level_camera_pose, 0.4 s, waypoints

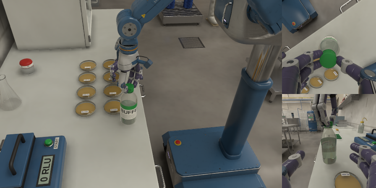R -43 611 833, 10 5 -99, -99 -4 -10, 92, tips 0 -58 146, 12 51 147, -12 51 147. L -28 555 701, 0 100 1, -48 1 -88, 24, tips 0 21 145, 12 -20 146, -12 -20 146. Camera 751, 2 64 76, 100 -3 0
R489653458510505401401496490092t500500500i500500500m500500500 L493639425500600501452501412024t500500500i500500500m500500500

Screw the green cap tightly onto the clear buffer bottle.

R490653459511504401401497489105t500496499i500509499m500509499 L493645424500600500452500412009t500477490i500519493m500518493
